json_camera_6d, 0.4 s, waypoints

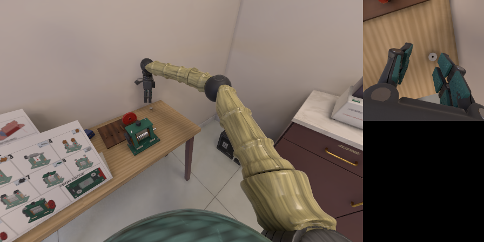R -249 -167 901, -16 77 61, -15 -63 76, 50. Camera 1360, 0 -76 -65
{"arm": {"position": [-0.249, -0.167, 0.901], "rotation": [-0.976, -0.026, -0.218, -0.153, -0.632, 0.760], "gripper": 0.050}}

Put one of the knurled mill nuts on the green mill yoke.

{"arm": {"position": [-0.251, -0.156, 0.958], "rotation": [-0.932, 0.217, -0.291, -0.363, -0.608, 0.706], "gripper": 0.050}}
